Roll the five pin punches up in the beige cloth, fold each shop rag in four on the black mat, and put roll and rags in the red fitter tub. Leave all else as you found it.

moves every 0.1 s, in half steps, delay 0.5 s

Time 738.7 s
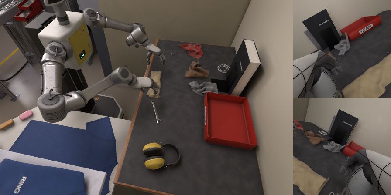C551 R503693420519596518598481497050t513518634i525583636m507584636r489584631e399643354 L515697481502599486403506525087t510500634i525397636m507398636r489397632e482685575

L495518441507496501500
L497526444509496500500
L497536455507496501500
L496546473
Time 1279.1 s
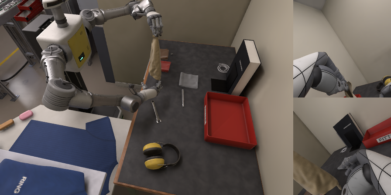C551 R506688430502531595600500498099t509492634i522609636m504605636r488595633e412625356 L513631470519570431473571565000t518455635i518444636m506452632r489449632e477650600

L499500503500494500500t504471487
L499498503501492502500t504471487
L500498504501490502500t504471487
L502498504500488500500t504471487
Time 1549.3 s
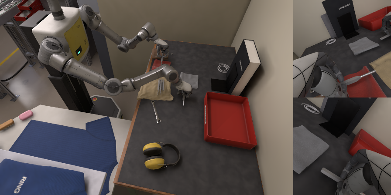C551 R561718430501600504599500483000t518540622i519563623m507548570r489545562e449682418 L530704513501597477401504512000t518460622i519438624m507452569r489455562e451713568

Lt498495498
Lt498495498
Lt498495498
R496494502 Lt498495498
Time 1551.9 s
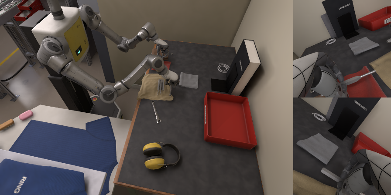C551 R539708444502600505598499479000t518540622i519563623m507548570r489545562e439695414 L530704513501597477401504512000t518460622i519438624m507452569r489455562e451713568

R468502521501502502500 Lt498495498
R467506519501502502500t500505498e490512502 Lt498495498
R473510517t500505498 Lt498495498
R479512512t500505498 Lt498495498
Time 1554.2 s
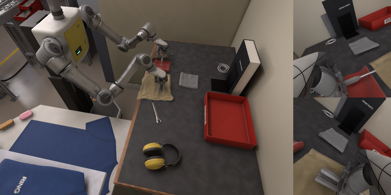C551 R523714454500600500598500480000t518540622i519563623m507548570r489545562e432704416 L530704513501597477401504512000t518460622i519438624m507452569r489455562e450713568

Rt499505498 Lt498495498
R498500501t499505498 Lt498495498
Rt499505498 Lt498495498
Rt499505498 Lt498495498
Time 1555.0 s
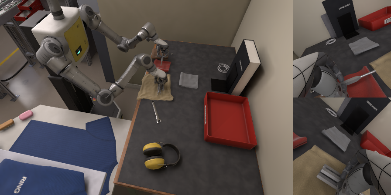C551 R523717454499600496598500482000t518540622i519563623m507548570r489545562e432704416 L530704513501597477401504512000t518460622i519438624m507452569r489455562e450713568

R496498500t499505498 Lt498495498
Rt499505498 Lt498495498
R497500499t499505498 Lt498495498
Rt499505498 Lt498495498
Rt499505498 Lt498495498
Rt499505498 Lt498495498
Rt499505498 Lt498495498
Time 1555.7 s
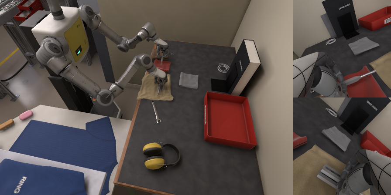C551 R523717455499600496598500482000t518540622i519563623m507548570r489545562e432705416 L530704513501597477401504512000t518460622i519438624m507452569r489455562e450713568

Rt499503499i500497499 Lt498495498
Rt500501500i500499500 Lt498495498
Rt500499500i500501500 Lt498495498
Lt498495498
Rt500499500i500501500 Lt498495498
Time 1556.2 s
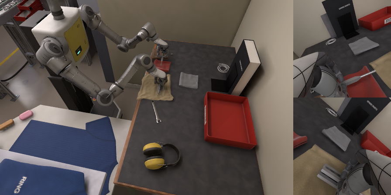C551 R523717454499600496598500482000t518540622i519563623m507548570r489545562e432705416 L530704513501597477401504512000t518460622i519438624m507452569r489455562e450713568

Rt499495500i499504500m500499503r500499503 Lt498495498
Rm500500506r500499505 Lt498495498
Ri500502500m500499508r500499506 Lt498495498
Rm499500507r500499505 Lt498495498
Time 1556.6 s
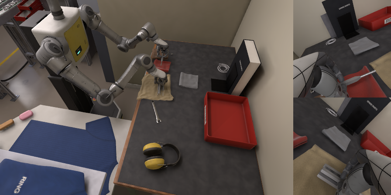C551 R523717454499600496598500482000t518539623i519563623m507548570r489545562e432705416 L530704513501597477401504512000t518460622i519438624m507452569r489455562e450713568

Rm499499504r500499504 Lt498495498
Rm500500502 Lt498495498
Lt498495498
Rm500501501 Lt498495498
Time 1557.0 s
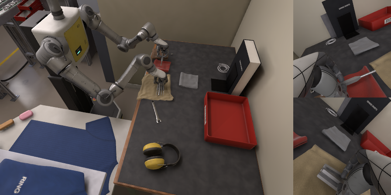C551 R523717454499600496598500482006t517535623i518567624m507547577r489544568e432705416 L530704513501597477401504512000t518460622i519438624m507452569r489455562e450713568

Lt498495498
Lt498495498
R498494501 Lt498495498
R498486501 Lt498495498
R497474499 Lt498495498
R497462497 Lt498495498
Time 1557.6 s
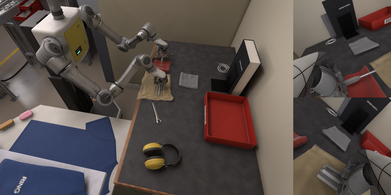C551 R523717454499600496598500482006t517535623i519567624m507547580r489543571e432705416 L530704513501597477401504512000t518460622i519438624m507452569r489455562e451713568

R496454491502500499500 Lt498495498
R496452473505498498500 Lt498495498
R496458453509498496500 Lt498495498
R494468439515498493500 L497498499t498495498
R493478433517498494500 L497498497t498495498
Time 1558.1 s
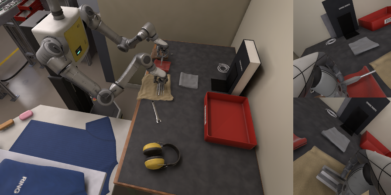C551 R523713454499600496598500482006t517535623i519567624m507547580r489543571e434703416 L530704513501597477401504512000t518460622i519438624m507452569r489455562e451713568

R494480430517498494500e473502451 L497498493500498500500t498495498
R493482431515498493500 L499496487t498495498
R493484431513496494500 L499498483t498495498
R493488431511496495500 L499498478498500501500t498495498
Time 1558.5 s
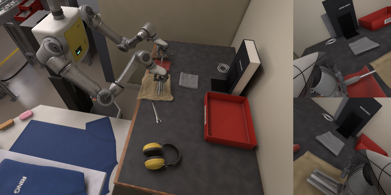C551 R522704446503600503599498484006t517535623i519567624m507547580r489543571e432702410 L530705513501597477401504512000t518460622i519438624m507452569r489455562e450713569

R491490432509498496500 L499498474t498495498
R489492432505498498500 L499498470499498503500t498495498
R490492434503498497500 L499498463t498495498
R491492432503498497500 L498498457498498501500t498495498
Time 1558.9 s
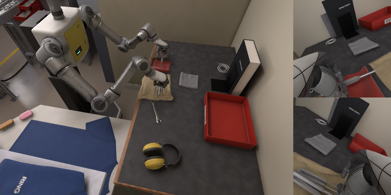C551 R522700433506599513599496485006t517535623i519567624m507547580r489543571e426702400 L530704511501597477401504511000t518460622i519438624m507452569r489455562e451713567

R489494432504498498500 L500498456t498495498
R491492436504498498500 L501498458498500501500t498495498
R491492447503498497500 L499498459496498502500t498495498e512488479
R492494459 L497500460t498495498e516484493
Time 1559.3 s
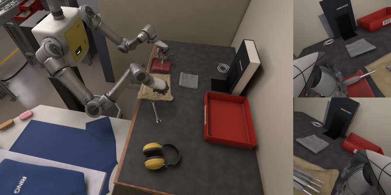C551 R520699418508598519599494487006t517535623i519567624m507547580r489543571e420702392 L530705505499597476401502510000t518460622i519438624m507452569r489455562e452712562

R495496469502500499500 L497500460t498495498e518482496
R495496480502500499500 L497500460498500501500t498495498e517484490
L495500460498498501500t498495498e516484493
L492500459t498495498e516482493
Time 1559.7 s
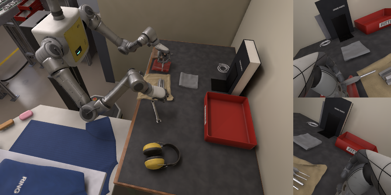C551 R519697404510597522599493489006t517535623i519567624m507547580r489543571e416700386 L531705495499597475400501509000t518460622i519438624m507452569r489455562e454711556

L492500459t498495498e510488484
L492502459t498495498e507490477
L494500459497498499500t498495498e513484485
L494502459t498495498e516480491
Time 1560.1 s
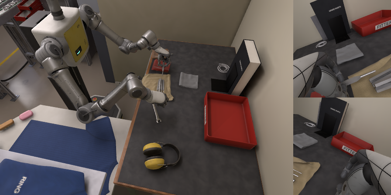C551 R518697398511597523599492489006t517535623i519567624m507547580r489543571e414699384 L530706484498597474400500508000t518460622i519438624m507452569r489455562e457707554

L493502461498498501500t498495498e515482484
L492500459t498495498e516480486
L492500459t498495498e520476491
L493500461t498495498e521472493
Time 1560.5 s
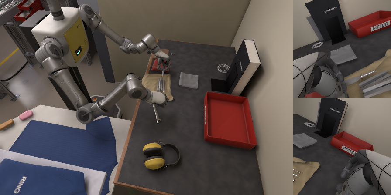C551 R518697398511597523599492489006t517535623i519567624m507547580r489543571e414699384 L529706476498597474400500508000t518460622i519438624m507452569r489455562e460704551

L493502461497498499500t498495498e518476487
L494506463t498495498e511482482
L495512469t498495498e512482488
L495514480t498495498e512482497
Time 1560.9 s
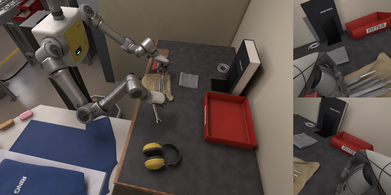C551 R518697398511597523599492489006t517535623i519567624m507547580r489543571e414699384 L528707466498596473400500506000t518460622i519438624m507452569r489455562e463700549

L497516493t498495498e504494500
L497518499t498495498e499502498
L499514503t498495498
L497508503t498495498
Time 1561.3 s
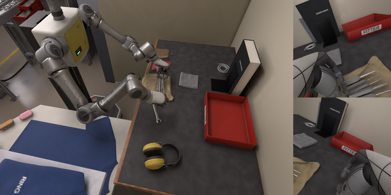C551 R518697398511597523599492489006t517535623i519567624m507547580r489543571e414699384 L527709457499596473400500505000t518460622i519438624m507452569r489455562e466696546

L497502503t498495498
Lt498495498
L499496503500498500500t498495498
Lt498495498
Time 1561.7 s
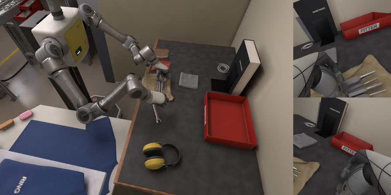C551 R518697398511597523599492489006t517535623i519567624m507547580r489543571e414699384 L527713455499596472400500505000t518460622i519438624m507452569r489455562e466696547

L499496503500500500500t498495498
Lt498495498
Lt498495498
R498498505 L498498505t498495498
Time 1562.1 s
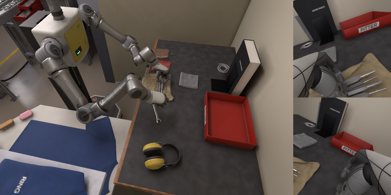C551 R518697398511597523599492489006t517535623i519567624m507547580r489543571e414699384 L527714455499596472400500505000t518460622i519438624m507452569r489455562e466696547

Lt498495498
Lt498495498
R499496503 L499496503t498495498
Lt498495498
Lt498495498
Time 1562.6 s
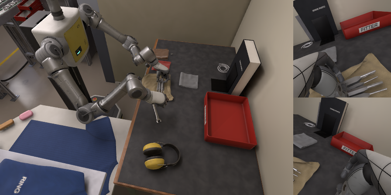C551 R518697398511597523599492489006t517535623i519567624m507547580r489543571e414699384 L527714455499596472400500505000t518460622i519438624m507452569r489455562e466696547

Lt498495498
L497498503t498495498
L497500503t498495498
L497502503t498495498
L499504503t498495498
L498504501t498495498
L496502502t498495498
Lt498495498
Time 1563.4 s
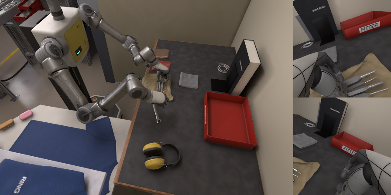C551 R518697398511597523599492489006t517535623i519567624m507547580r489543571e414699384 L527714456499596472400500505000t518460622i519438624m507452569r489455562e466696547

Lt498495498
L499498503t498495498
Lt498495498
Lt498495498
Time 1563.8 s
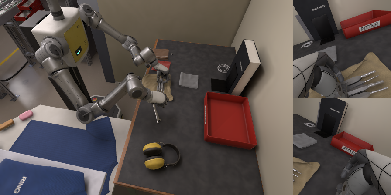C551 R518697398511597523599492489006t517535623i519567624m507547580r489543571e414699384 L527715455499596473400500505000t518460622i519438624m507452569r489455562e466697547

Lt499496498i501504498
Lt499498499i500502499
Lt500501500i500499500
hold
Lt500501500i500499500
Lt500502500i500498500m500500502r500501501
Lt499504500i499496500m500501506r500501505
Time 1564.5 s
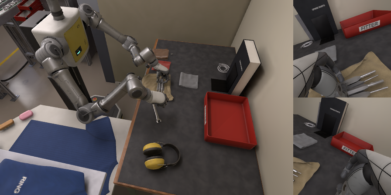C551 R518697398511597523599492489006t517535623i519567624m507547580r489543571e414699384 L527716456499596472400500505000t518460622i519438624m507452569r489455562e465697547

Lm500500506r500501506
Lm500500506r500501506
Lm500500502r500501505
Lm500500502
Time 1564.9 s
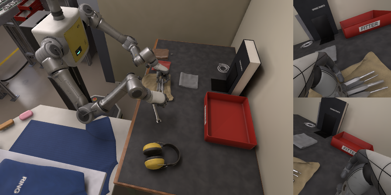C551 R518697398511597523599492489006t517535623i519567624m507547580r489543571e414699384 L527716456499596472400500505001t518461622i519437624m507452569r489455562e465697547

Lm499500502
hold
Lm500500502
Lm500500502
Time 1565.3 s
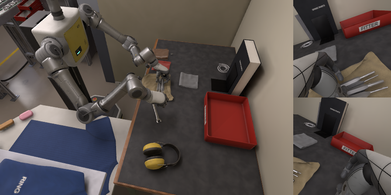C551 R518697398511597523599492489006t517535623i519567624m507547580r489543571e414699384 L527716456499596472400500505006t517465622i518433624m507453576r489456568e465697547

hold
hold
hold
L497492503
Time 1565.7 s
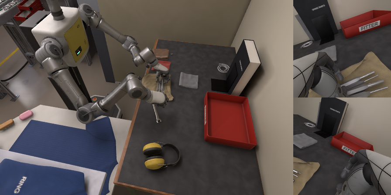C551 R518697398511597523599492489006t517535623i519567624m507547580r489543571e414699384 L527716456499596472400500505006t517465622i518433624m507453578r489457571e465697547

L497482503
L499472503
L500466504
L502460514502502499500
L505462526503504501500
L511472539506506499500
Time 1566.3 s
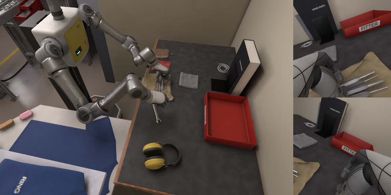C551 R518697398511597523599492489006t517535623i519567624m507547580r489543571e414699384 L527715456499596472400500505006t517465622i518433624m507453580r489457571e466696547

L513482547508508498500
L514490551508508498500
L514494549509508500500e513482538
L514492549509508500500e513480538
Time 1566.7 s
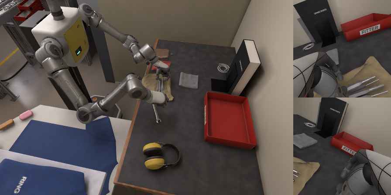C551 R518697398511597523599492489006t517535623i519567624m507547580r489543571e414699384 L528707457499596473400501506006t517465622i518433624m507453580r489457571e468693548

L514492551508508498500
L514494544506508499500
L510494535504506500500
L506494528504504500500
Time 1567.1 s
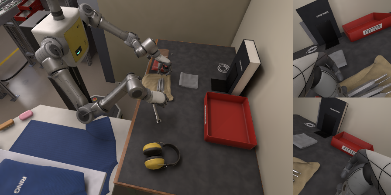C551 R518697398511597523599492489006t517535623i519567624m507547580r489543571e414699384 L531705467498598479401501511006t517465622i518433624m507453580r489457571e471691556

L505496520
L503496512502502499500
hold
hold
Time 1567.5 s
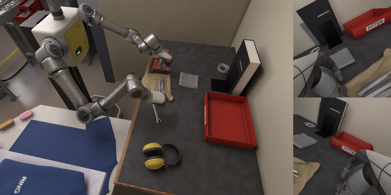C551 R518697398511597523599492489006t517535623i519567624m507547580r489543571e414699384 L534703477498599484401501517006t517465622i518433624m507453580r489457571e472688563

hold
hold
hold
L496500500
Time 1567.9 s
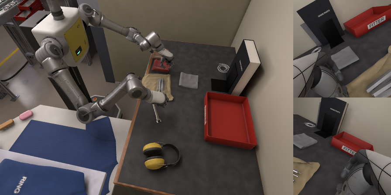C551 R518697398511597523599492489006t517535623i519567624m507547580r489543571e414699384 L535703480498599487402500519006t517465622i518433624m507453580r489457571e472688565

hold
hold
L499498503
hold
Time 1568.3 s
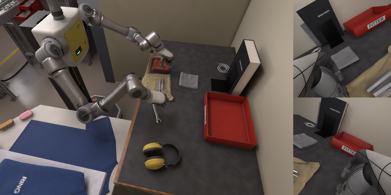C551 R518697398511597523599492489006t517535623i519567624m507547580r489543571e414699384 L535703480498599487402500519006t517465622i518433624m507453580r489457571e472688565

hold
hold
hold
hold
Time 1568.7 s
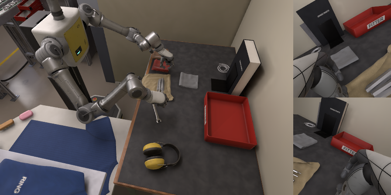C551 R518697398511597523599492489006t517535623i519567624m507547580r489543571e414699384 L535703480498599487402500519006t517465622i518433624m507453580r489457571e472688565

hold
hold
hold
hold
